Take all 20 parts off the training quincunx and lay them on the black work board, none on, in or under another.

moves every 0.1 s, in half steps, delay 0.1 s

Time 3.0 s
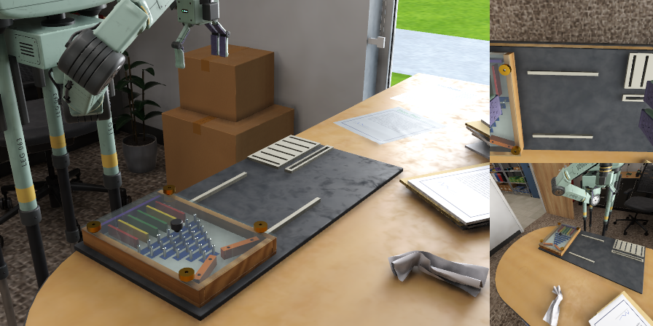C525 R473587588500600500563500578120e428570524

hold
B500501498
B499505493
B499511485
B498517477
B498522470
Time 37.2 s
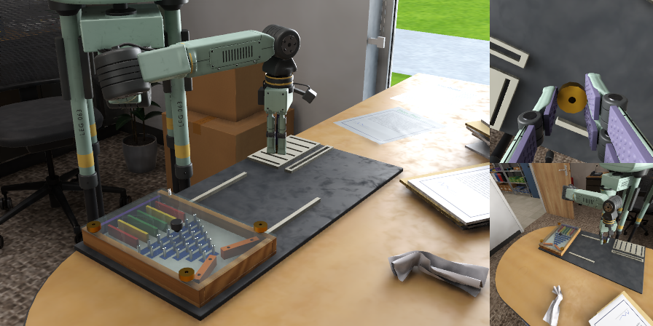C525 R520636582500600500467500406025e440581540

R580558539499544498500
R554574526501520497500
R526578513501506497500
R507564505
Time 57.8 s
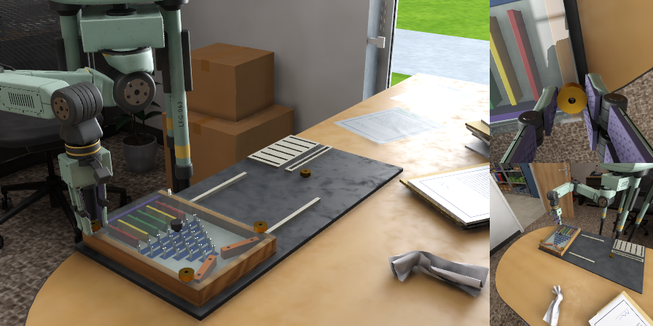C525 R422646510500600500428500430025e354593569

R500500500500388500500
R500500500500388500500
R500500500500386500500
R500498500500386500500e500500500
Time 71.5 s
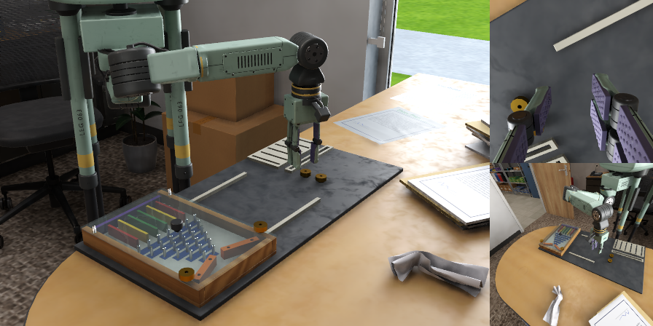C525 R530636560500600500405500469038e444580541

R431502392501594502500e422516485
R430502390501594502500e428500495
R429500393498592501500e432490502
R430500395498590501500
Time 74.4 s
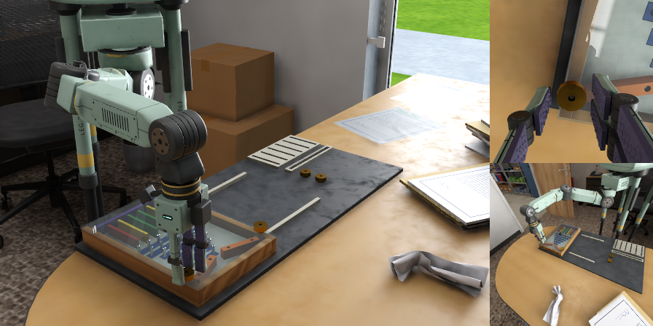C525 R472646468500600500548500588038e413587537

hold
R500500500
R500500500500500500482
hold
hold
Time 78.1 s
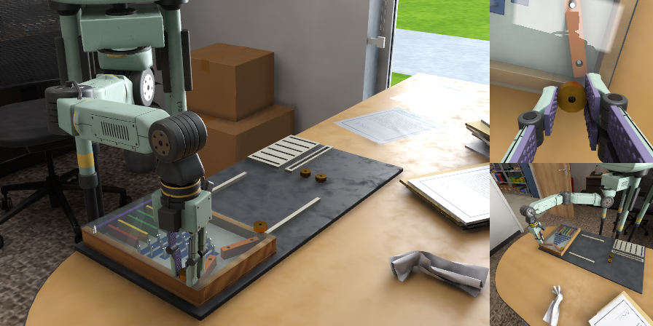C525 R471646468500600500593500462025e412597535

R501500502500392500500
R501500502500398500500
R501500502500438500500
R501500502500476500500
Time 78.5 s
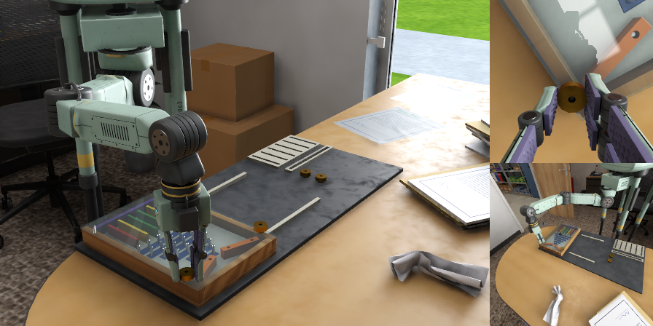C525 R472646468500600500592500539025e411597535

hold
hold
R501500502500500500515
R501500502500500500511
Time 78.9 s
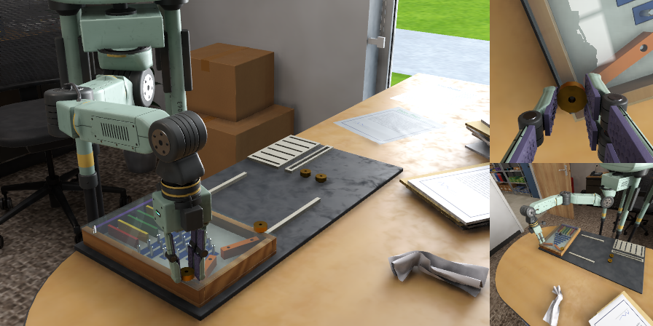C525 R472646468500600499587500549025e411597535

hold
hold
R499500498500526500500
R500500500500570500500
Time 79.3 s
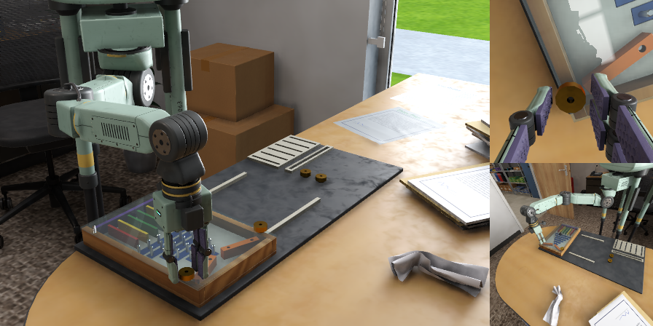C525 R472646468500600499587500549036e411597535

R500500500500600500500
R500500500502610499500
R500500500502610499500
R500500500500612500500
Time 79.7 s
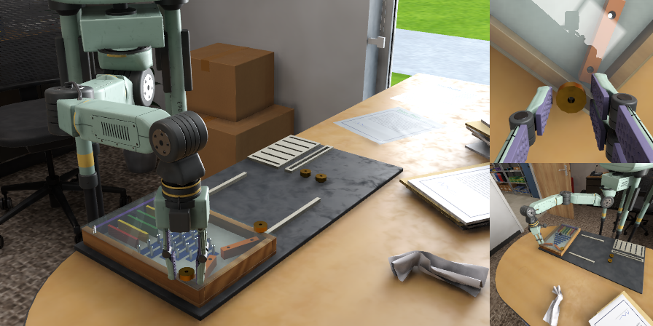C525 R472646468500600500599500487036e412597535

R500500500500612500500
R500500500500612500500
R500500500500610500500
R500500500500610500500
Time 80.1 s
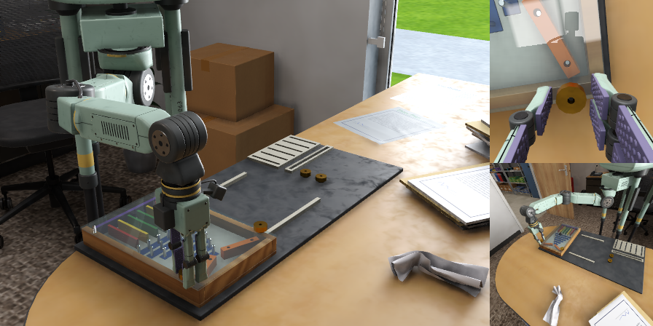C525 R472646468500600500556500417036e412596535

R500500500500610500500
R500500500500612500500
R500500500500610500500e498502501
R500498500500608500500
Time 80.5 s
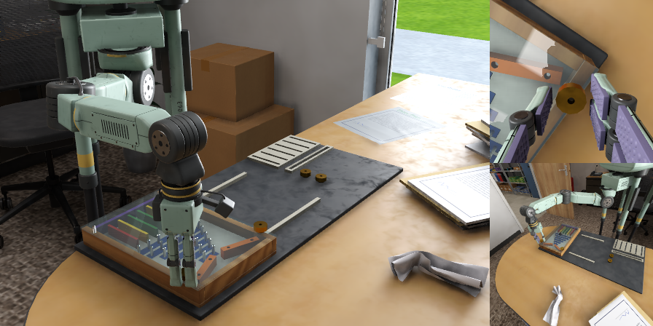C525 R472647468500600500476500403036e412594535

R500500500500610500500
R500500500500612500500
R500500500500610500500
R500500500500610500500
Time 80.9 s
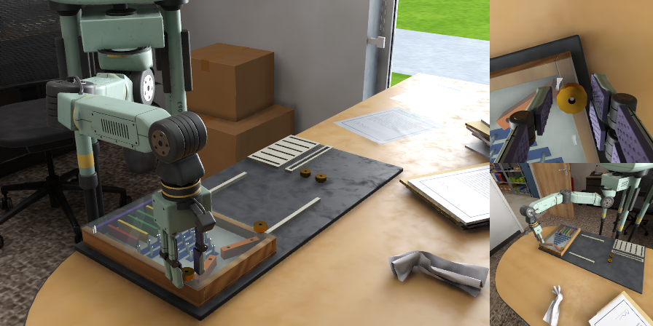C525 R472646468500600500412500452036e412594535

R500500500500610500500
R500500500500612500500
R500500500500614500500
R500500500500610500500
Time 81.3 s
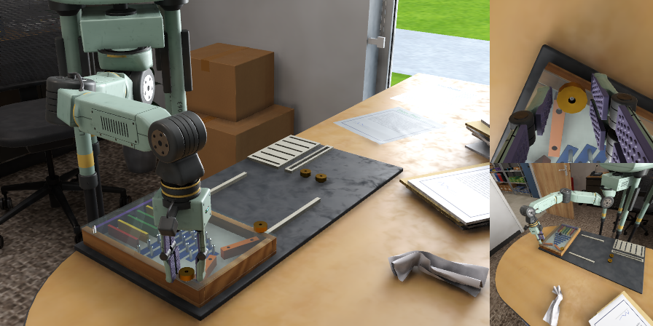C525 R472646468500600500406500533036e412592536

R500500500500588500500
R500500500500540500500
R500500500500512500500
hold
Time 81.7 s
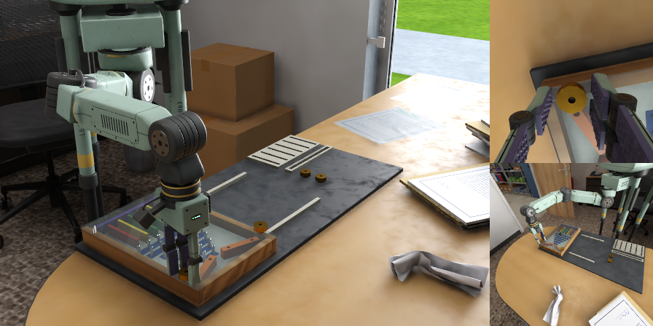C525 R472646468500600500440500580036e412591536

hold
R500500500500498500484
hold
hold
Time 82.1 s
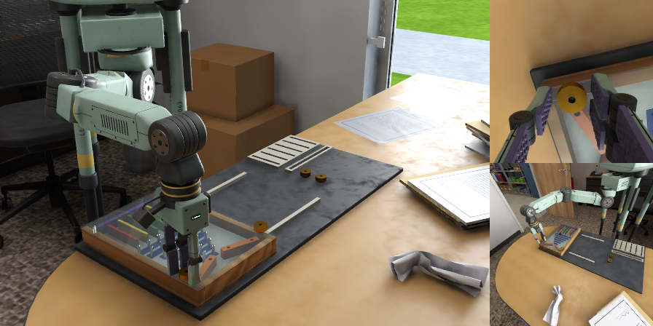C525 R472646468500600500441500581036e412591536

hold
hold
hold
R500500500500500500493
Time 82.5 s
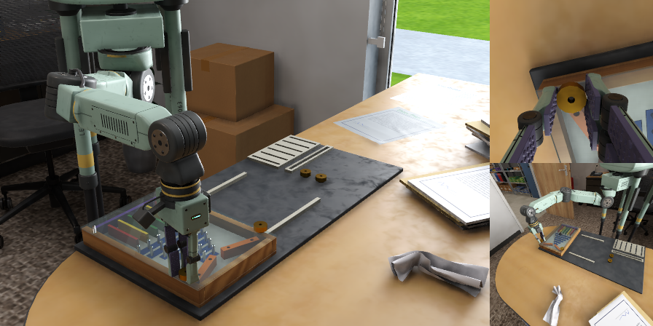C525 R472646468500600500440500580025e412591536

R500500500500500500504
R500500500500476500500
R500500500500432500500
R500500500500400500500
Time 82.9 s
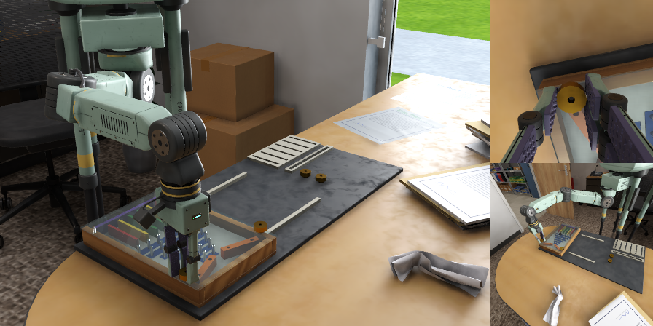C525 R472646468500600500435500576025e412591536

R500500500500390500500
R500500500500388500500
R500500500500386500500
R500500500500386500500
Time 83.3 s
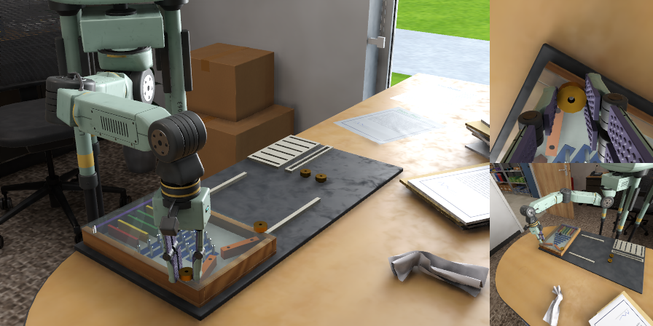C525 R472646468500600500400500509025e412592536

R500500500500388500500
R502500499500388500500
R502500499500388500500
R500500500500388500500
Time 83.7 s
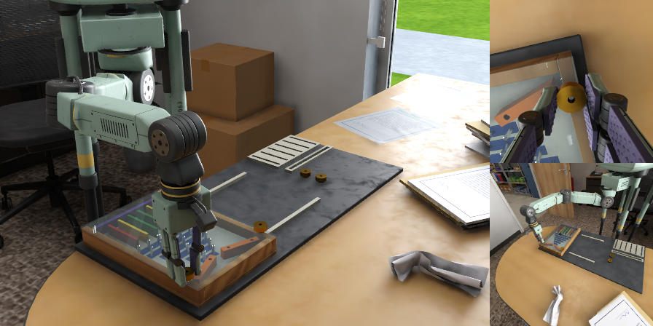C525 R472646468500600500427500432025e412594535

R500500500500388500500
R500500500500386500500
R502500499500386500500
R502500499500388500500
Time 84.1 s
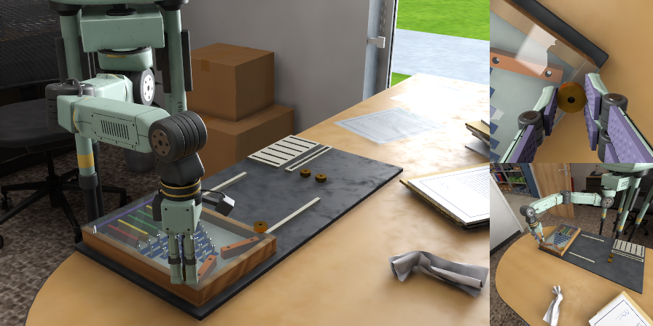C525 R472646468500600500502500400025e412595535

R502500499500388500500
R500500500500388500500
R500500500500388500500
R500500500500386500500
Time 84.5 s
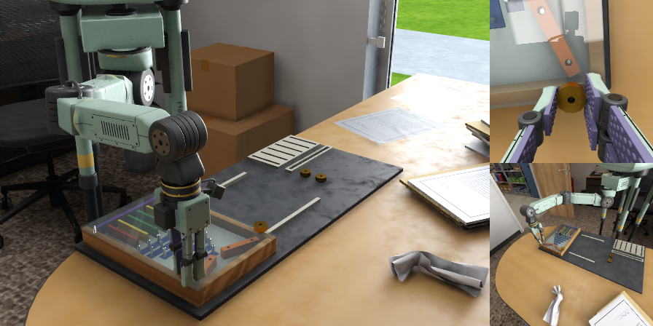C525 R472646468500600500575500434025e412596535

R500500500500390500500
R500500500500390500500
R500500500500390500500
R500500500500414500500
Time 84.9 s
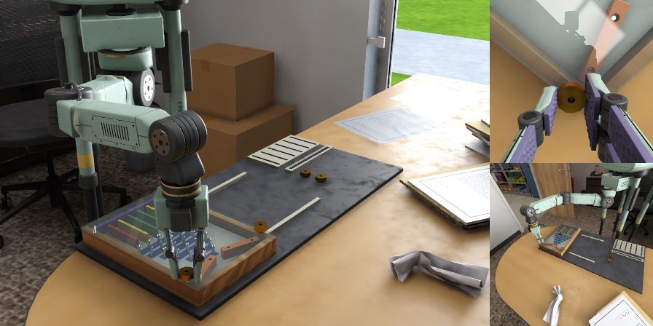C525 R472646468500600500599500512025e411597535

R500500500500458500500
R500500500500490500500
hold
hold
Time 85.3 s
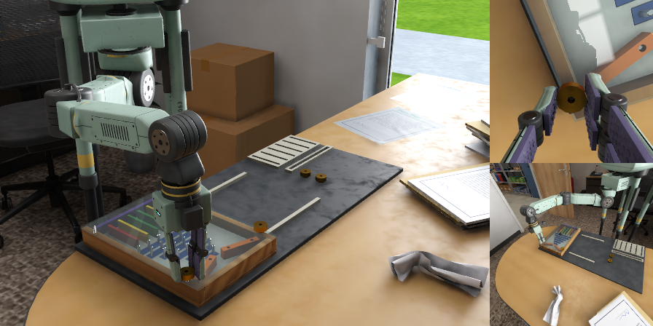C525 R472646468500600500587500549025e411598535

R500500500500500500514
R500500500500500500511
hold
hold
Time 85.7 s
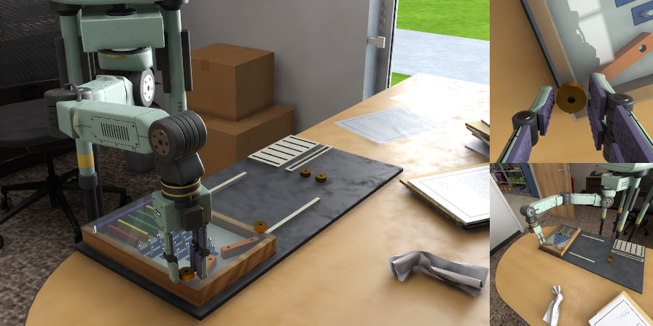C525 R472646468500600500587500549036e411598535

R500500500500524500500
R500500500500568500500
R500500500500600500500
R500500500500612500500
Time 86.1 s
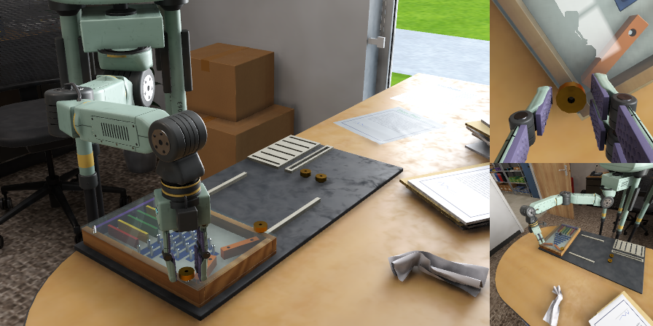C525 R472646468500600500598500518036e411597535

R500500500500612500500
R500500500500610500500
R500498500500610500500
R500500500500614500500
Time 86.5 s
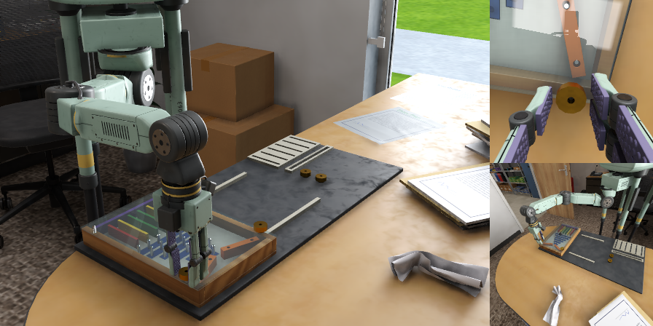C525 R472646468500600500579500439036e412596535

R500500500500610500500
R500500500500610500500
R501500502499612498500
R500500500499612498500
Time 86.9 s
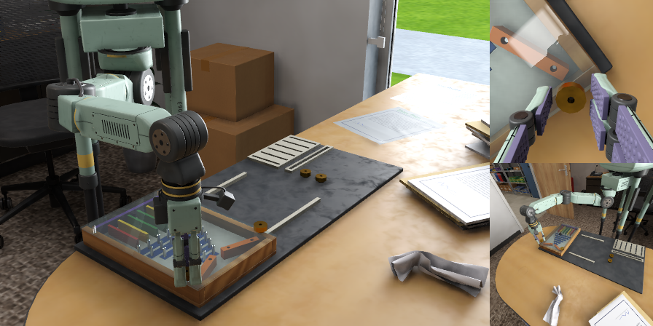C525 R472646468500600500509500400036e412595535

R499500498500612500500
R500500500500612500500
R501500502500610500500
R500500500500612500500
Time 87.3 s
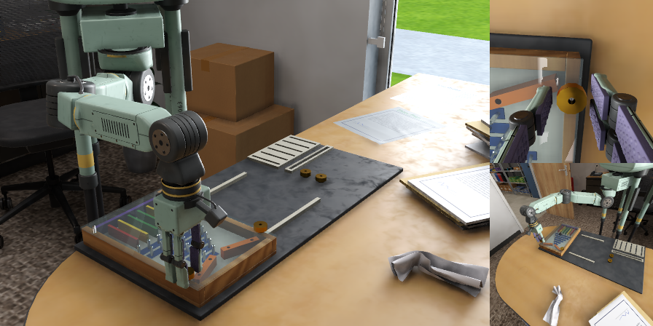C525 R472646468500600500432500427036e412594535

R500500500500612500500
R500500500500612500500
R500500500500610500500e498500501
R500500500500612500500
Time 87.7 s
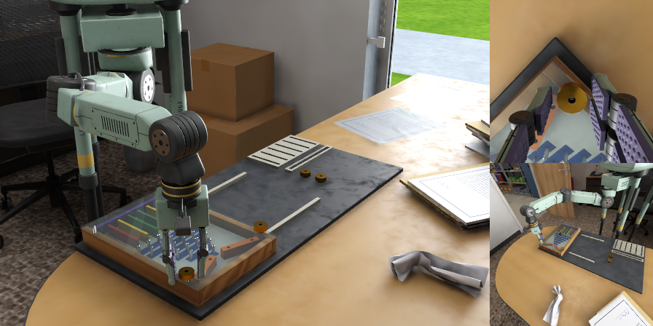C525 R472646468500600500400500502036e412592536

R500500500500612500500
R500498500500610500500
R500500500500588500500
R500500500500542500500
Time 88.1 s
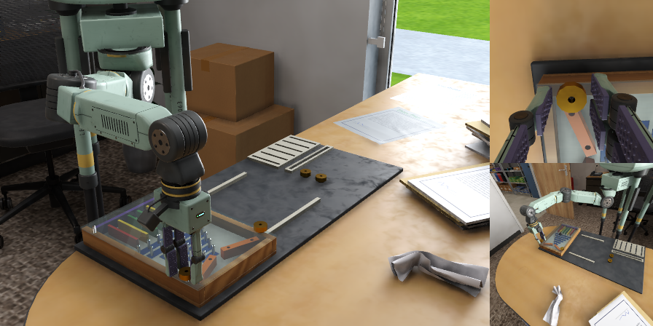C525 R472646468500600500433500574036e412591536

hold
hold
R500500500500500500500
hold
hold
R500500500500500500484
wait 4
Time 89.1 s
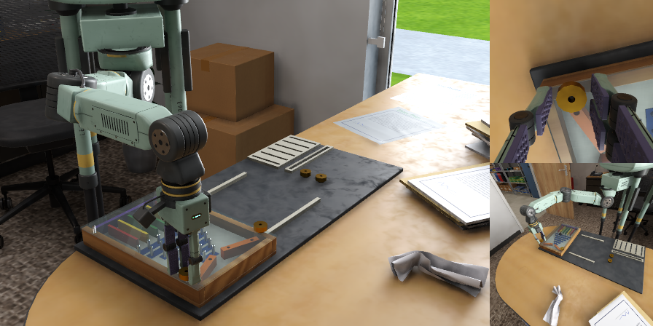C525 R472646468500600500441500580036e412591536

hold
hold
hold
hold
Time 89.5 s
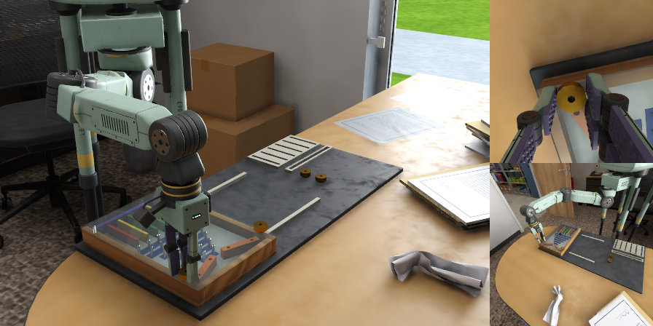C525 R472646468500600500441500580026e412591536

hold
R499500498500500500492
R500500500500500500504
R500500500500474500500
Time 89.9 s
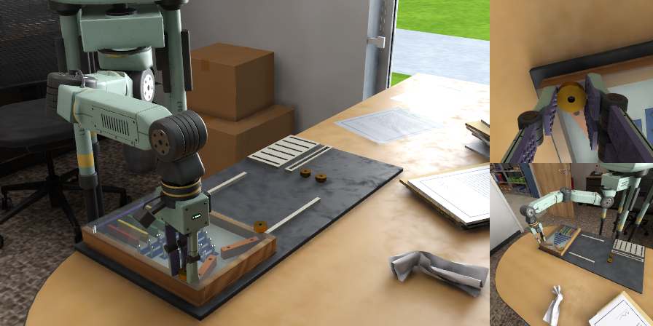C525 R472646468500600500441500580025e412591536

R500500500500430500500
R500500500500402500500
R499500498500392500500
R500500500500390500500
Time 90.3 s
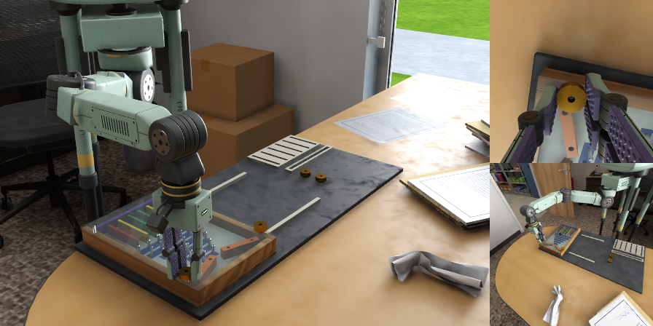C525 R472646469500600500407500538025e412592536

R500500500500390500500
R502500499500390500500
R502500499500386500500
R502500499500390500500
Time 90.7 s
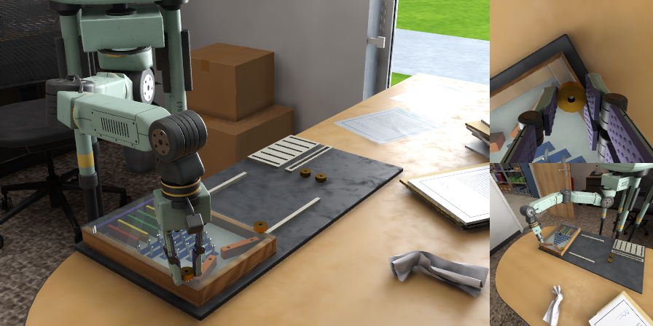C525 R472646469500600500410500457025e412593535

R502500499500388500500
R502500499502390499500
R502500499502390499500
R502500499500388500500
